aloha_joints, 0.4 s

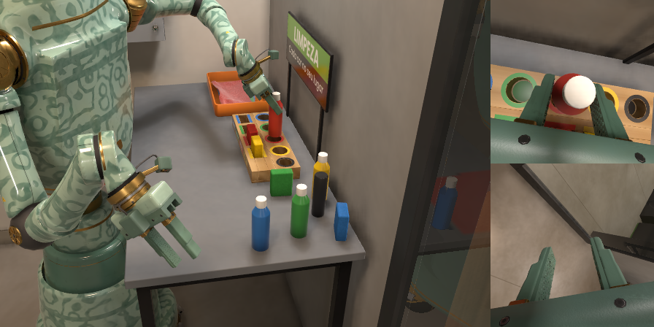R joints 24 12 11 123 150 127 43, 511 -332 214, 64 0 -77, 77 -1 64, 41. L joints 62 80 -79 127 58 -83 -67, 440 411 149, 51 27 -82, 48 -88 1, 40. Torso joints 347. Base. Camera 824 -864 763, -30 80 -52, 94 35 0
[1.075, 1.394, -1.384, 2.210, 1.012, -1.450, -1.175, 0.36, 0.414, 0.215, 0.189, 2.149, 2.624, 2.224, 0.746, 0.37, 0.347, 0.000, 0.000, 0.000]

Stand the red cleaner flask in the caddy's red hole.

[1.068, 1.395, -1.387, 2.209, 1.003, -1.447, -1.166, 0.32, 0.413, 0.215, 0.189, 2.149, 2.624, 2.223, 0.746, 0.37, 0.347, 0.000, 0.000, 0.000]
